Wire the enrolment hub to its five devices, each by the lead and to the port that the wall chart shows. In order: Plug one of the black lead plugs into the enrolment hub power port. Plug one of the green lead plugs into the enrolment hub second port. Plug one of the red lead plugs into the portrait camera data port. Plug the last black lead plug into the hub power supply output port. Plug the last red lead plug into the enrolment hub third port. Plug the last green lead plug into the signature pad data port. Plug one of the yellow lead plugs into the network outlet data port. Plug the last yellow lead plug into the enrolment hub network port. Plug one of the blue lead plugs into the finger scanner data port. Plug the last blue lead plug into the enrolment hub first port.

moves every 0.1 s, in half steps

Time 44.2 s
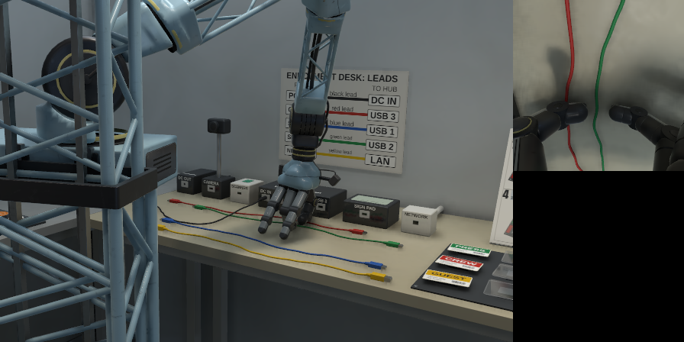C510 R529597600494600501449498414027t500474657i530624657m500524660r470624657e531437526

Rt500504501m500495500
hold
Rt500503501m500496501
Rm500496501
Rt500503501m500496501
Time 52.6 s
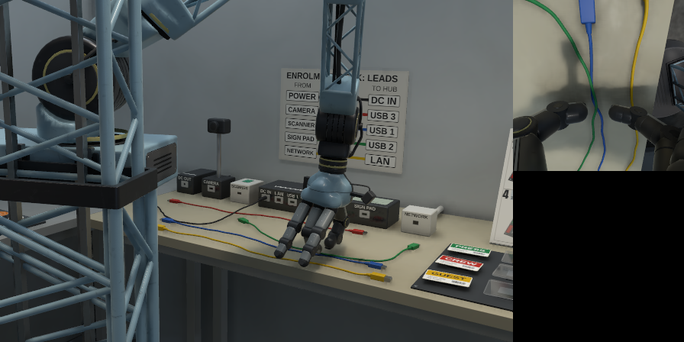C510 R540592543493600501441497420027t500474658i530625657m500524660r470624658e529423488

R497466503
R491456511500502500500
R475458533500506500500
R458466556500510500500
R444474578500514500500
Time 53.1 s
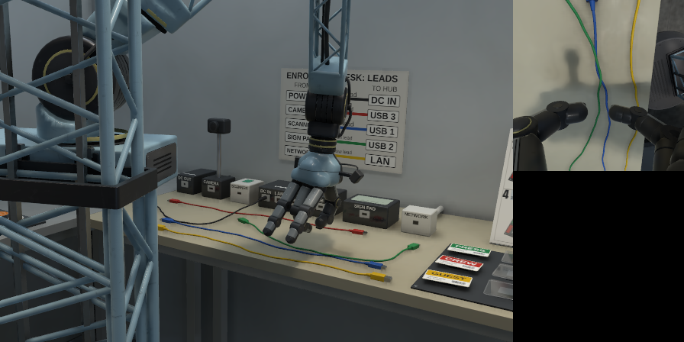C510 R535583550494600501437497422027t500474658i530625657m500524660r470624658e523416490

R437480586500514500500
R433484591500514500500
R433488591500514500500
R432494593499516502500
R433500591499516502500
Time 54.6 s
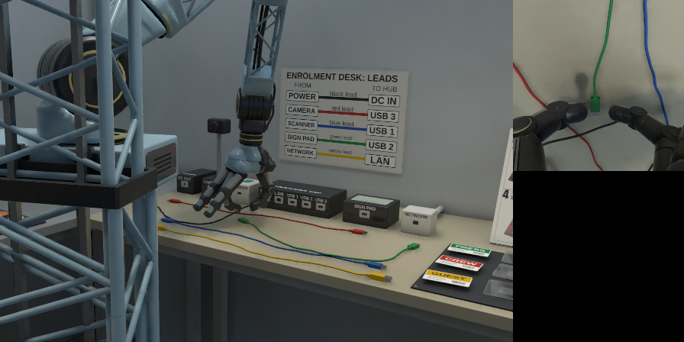C510 R495588603494600502418496443027t500474658i530625657m500524660r470624658e507419543

hold
hold
R500508500
R500518500
R503526499500498500500
R503530499500496500500
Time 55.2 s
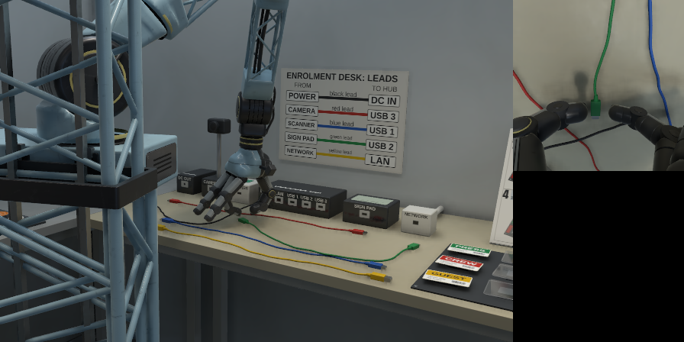C510 R495590603494600502418496443027t500474658i530625657m500524660r470624658e508422545

R502530501
R500524500
R500516500
R500510500
R500506500
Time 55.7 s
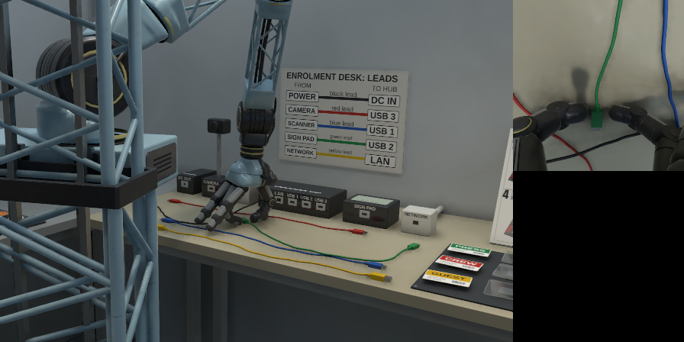C510 R495597603494600502419496442026t500474657i530625657m500524660r470624658e509425548

hold
Rt500499502
hold
Rt500501502m500499501r500501499
Rt500504501m500495500
hold
Rt500504501m500495500
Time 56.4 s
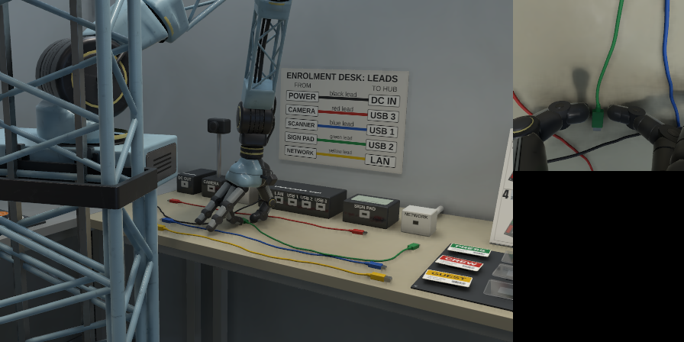C510 R495597603494600503419497442022t500476657i530625657m500522660r470623659e508425549

Rm500495500
Rt500502501m500495500
Rt500503501m500495500
Rm500495500
Rt500499501m500499500
Rt500505497i500496503m500489494r500499500
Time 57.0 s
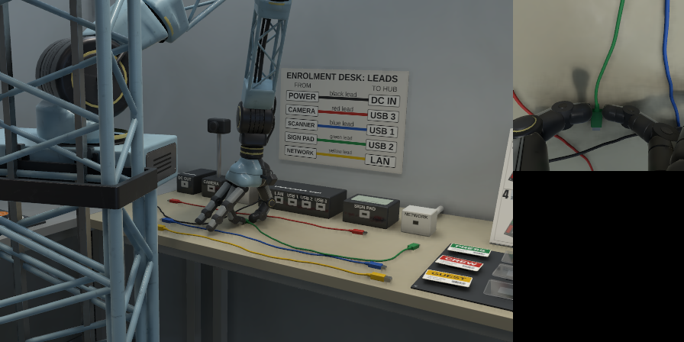C510 R495597603494600503419497442012t500479658i530625657m500515660r470623659e508425549

Rt500512493i500493506m500479486r500496503
Rt500517490i500493506m500473480r500493506
Ri500492506m500475482r500494505
Rt500518491i500492506m500473482r500495504
Ri500492506r500495504
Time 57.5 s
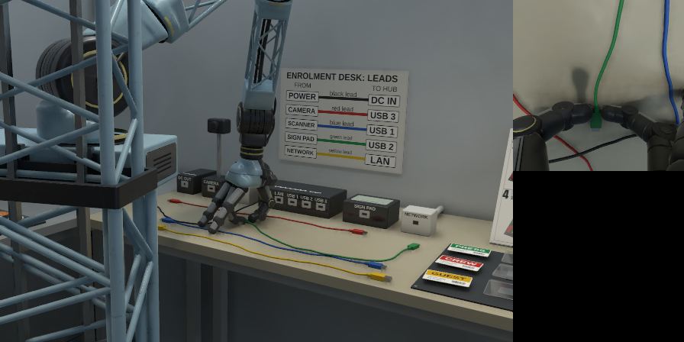C510 R495597603494600502419496442009t500480656i530616664m500513659r470614666e509425548

Ri500492505r500495504
Ri500492505m500472481
Ri500492505r500496502
Ri500492505
Ri500507495r500507495
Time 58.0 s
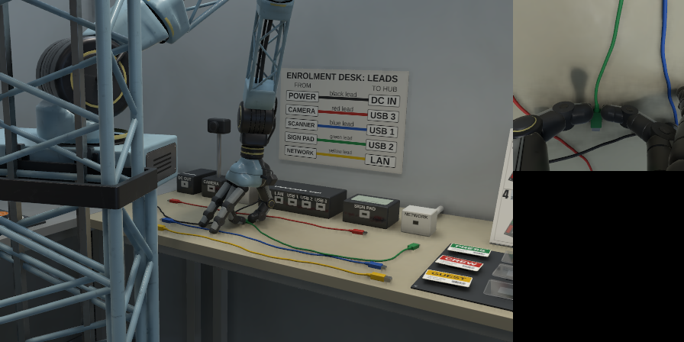C510 R495597603493600502419495442009t500481657i530613666m500513660r470610668e510426548

Ri500516487r500511492
Rr500513489
Rt500517490i500513488r500510491
Ri500503497r500506495
Ri500498501
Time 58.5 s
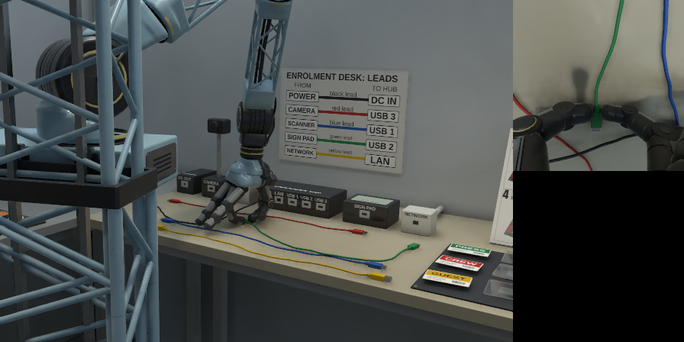C510 R495597603494600503419496442009t500481657i530630652m500513660r470622660e509425548

Ri500496504r500503498
hold
hold
hold
R500496500
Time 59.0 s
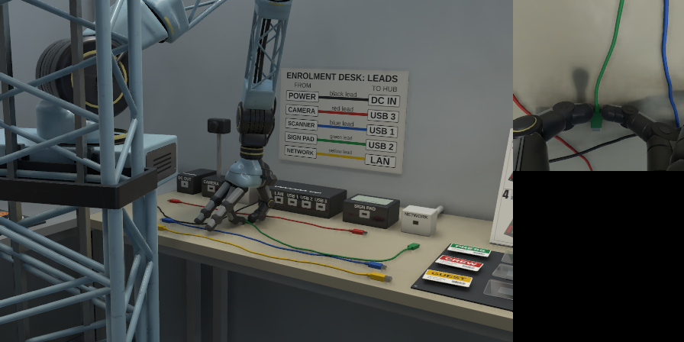C510 R495597603494600503419496442009t500481657i530626656m500513660r470624658e509425548

R500486500
R500468500
R501452498500502500500
R513444501500514500500
R527444507500528500500
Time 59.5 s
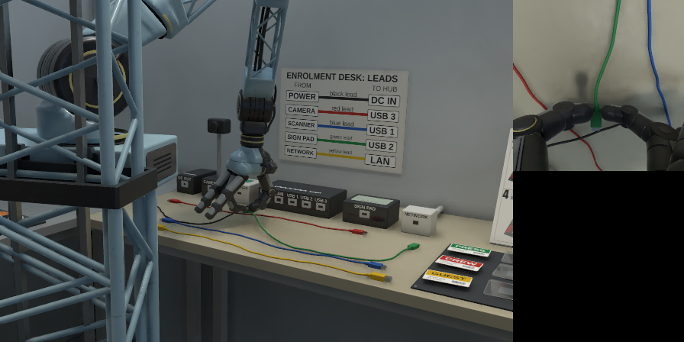C510 R496587603494600503417497445009t500481657i530626656m500513660r470624658e507419542

R542456509497540501500
R547470512499548502500
R552482511499554502500
R554488512499554502500
R552494511497552501500
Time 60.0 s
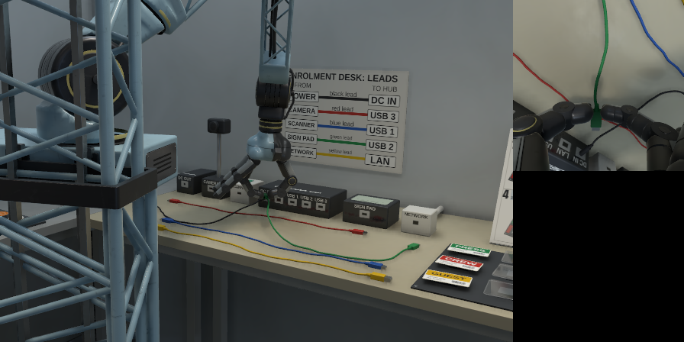C510 R509580606494600505401495486009t500481657i530626656m500513660r470624658e507416537

R552500511497552501500
R552506511499552502500
R552512511500552500500
R552518511500550500500
R545522517500542500500
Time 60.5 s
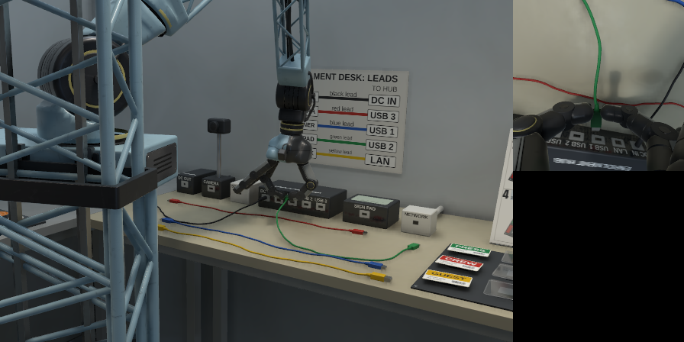C510 R522582610495600506406493534009t500481657i530626656m500513660r470623658e508419540

R538528523500528500500
R530532526500514500500
R516528522
R510516513
R504506506
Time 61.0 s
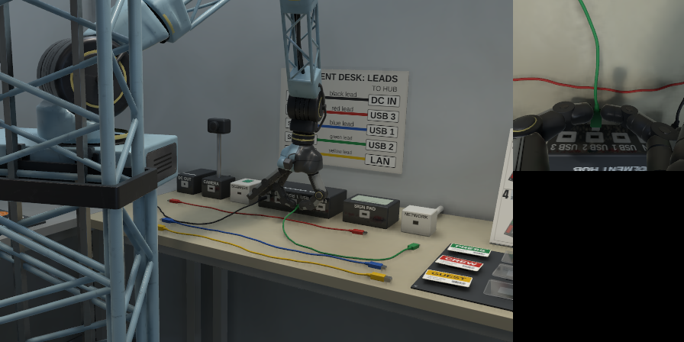C510 R529589615495600506412493546009t500481657i530626656m500513660r470623658e511426546

hold
hold
hold
R501500507499502497500
R505500513497502497500
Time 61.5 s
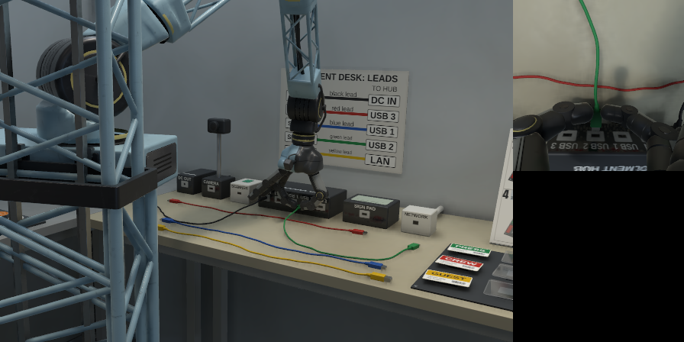C510 R530589616496600506412494547009t500481657i530626656m500513660r470623658e511426547

R506500516
R508500512
R507502509
R505504509
R503504508
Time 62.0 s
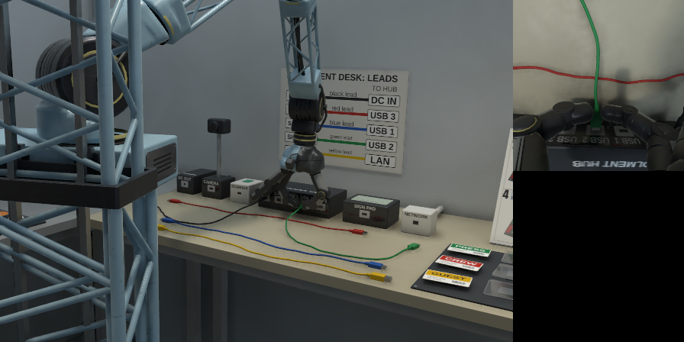C510 R531589619497600505412495547009t500481657i530626656m500513660r470623658e511428549

R503504508
R505502509
R506500511
R506498511
R507498514
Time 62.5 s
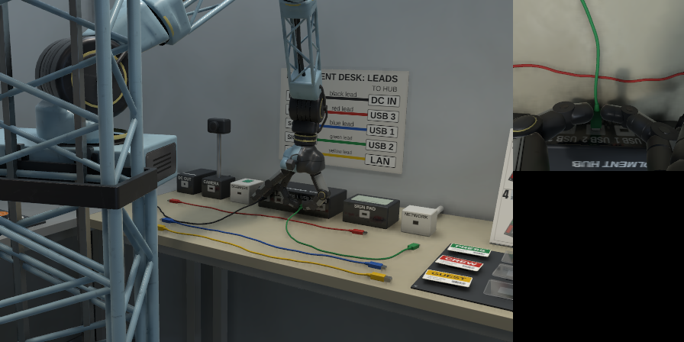C510 R532590620497600505412495547009t500481657i530626656m500513660r470624658e511429550

R509498515r500499500
R510498517r500498502
R511498520r500497503
R513498521
R513498521
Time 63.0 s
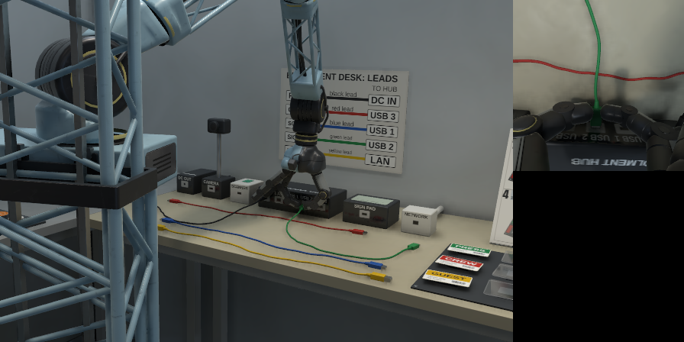C510 R532590620496600505411494545008t500481657i530626656m500512660r470622659e512430550

R512498523
hold
hold
hold
hold
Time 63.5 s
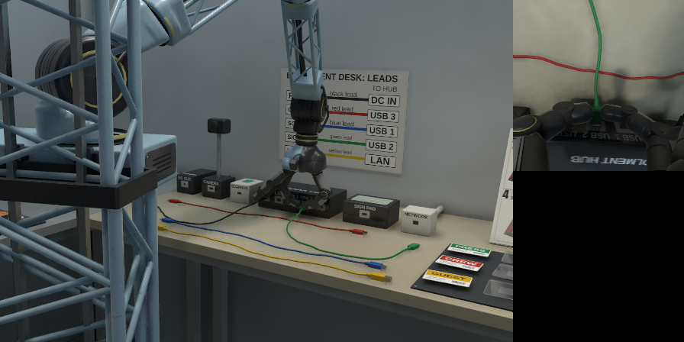C510 R533590621497600506410495542008t500481657i530626656m500512660r470622660e512430549

R503498508
R496498498
R491498490
R487500484
R485500480r500503497
